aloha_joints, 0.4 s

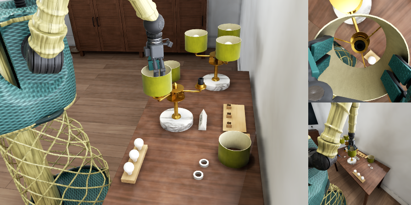R joints 163 20 -3 134 -35 -33 37, 509 -310 350, -1 1 -100, -25 -97 -1, 97. Torso joints 688. Base. Camera 0 -1370 937, 35 77 -53, 89 -46 -7
[2.848, 0.355, -0.044, 2.346, -0.616, -0.573, 0.639, 0.87, 0.688, 0.000, 0.000, 0.000]

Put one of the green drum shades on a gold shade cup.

[2.815, 0.344, -0.050, 2.352, -0.625, -0.530, 0.646, 0.87, 0.688, 0.000, 0.000, 0.000]
